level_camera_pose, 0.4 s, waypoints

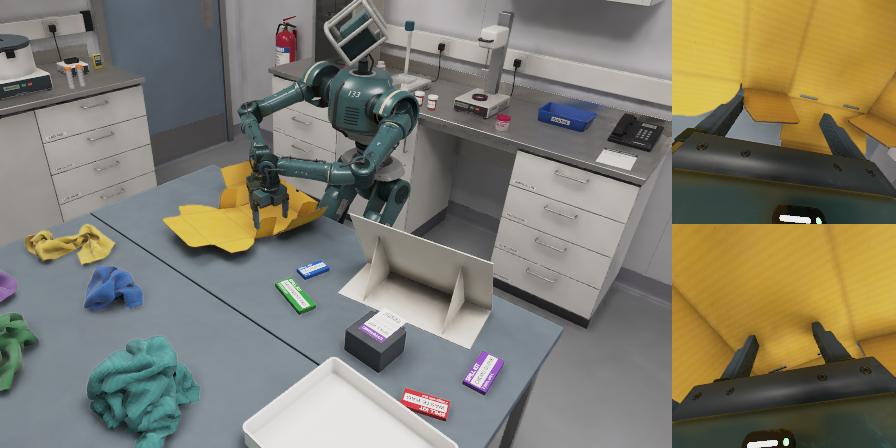R -236 1013 1768, 0 100 0, -90 0 -44, 75. L -182 956 1561, 1 100 1, 75 -2 66, 107. Base. Camera 1028, 2 53 85, 100 -4 0
R441753692500600500410500456075 L454739640501600501575498566107 B500500500

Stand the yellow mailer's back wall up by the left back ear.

R441757692501600501410501456075 L461733646506600506575492566106
